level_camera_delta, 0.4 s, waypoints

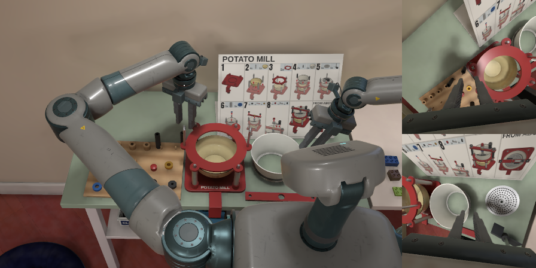R 355 1022 816, -31 95 1, 95 31 -2, 26. L -36 971 878, 0 100 0, 87 0 -49, 34. Base. Camera 1131, 1 76 65, 100 -1 0

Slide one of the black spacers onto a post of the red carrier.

R499500500500500500500 L405550514501502500500 B500500500
